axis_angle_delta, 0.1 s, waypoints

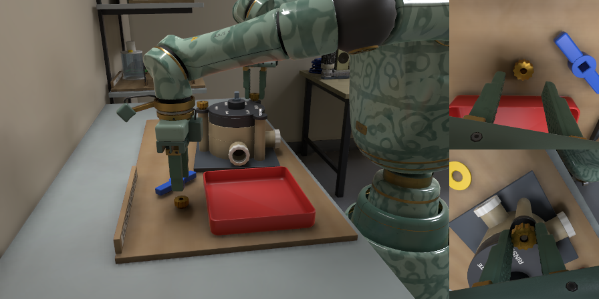R 433 -54 154, -1 0 -100, -92 40 0, 27. L 634 246 74, -1 -2 -100, -20 -98 2, 44. Base. Camera 622 858 372, -11 -92 -37, -99 12 -2

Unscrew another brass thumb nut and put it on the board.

right position: 0.0 -0.1 0.1; rotation: 0.00 0.00 1.00 36.8; gripper: 0.0
left position: 0.0 0.0 0.0; rotation: 0.82 0.35 -0.45 0.5
base: 0.0 0.0 0.0
